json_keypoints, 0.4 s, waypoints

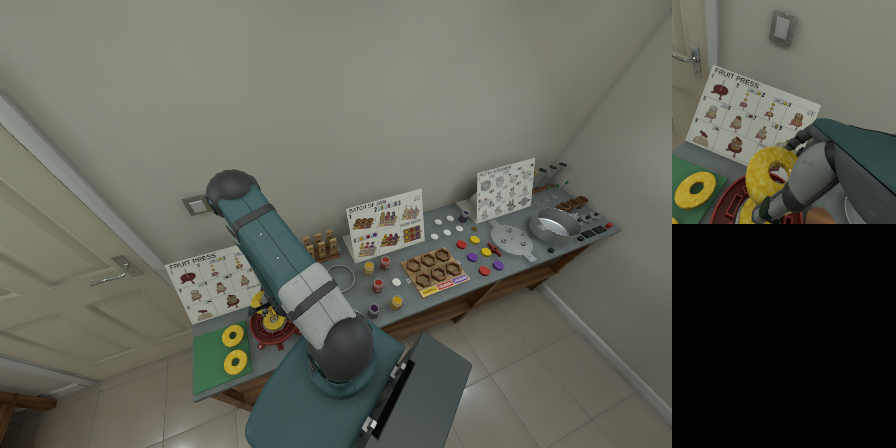R 428 -44 263, 26 30 -92, 78 -63 1, 55, tips 15 -2 125, 15 92 126, 7 45 63. Base. Head -53 49. Camera -14 110 1125, 40 -53 -75, -80 -60 0
{"arm": {"points": [396.9, -79.7, 373.2, 398.3, -20.1, 262.5, 456.7, -67.2, 263.3], "thumb": [15.2, -2.0, 125.0], "index": [15.5, 91.5, 125.9], "middle": [6.7, 44.7, 63.0]}, "base": [0.0, 0.0, 0.000], "head": [-0.926, 0.853]}

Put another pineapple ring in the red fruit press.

{"arm": {"points": [393.1, -83.3, 276.4, 401.1, -28.6, 165.7, 447.4, -67.1, 166.4], "thumb": [15.7, 12.9, 126.9], "index": [15.8, 76.4, 125.7], "middle": [6.7, 44.7, 62.9]}, "head": [-0.925, 0.853]}
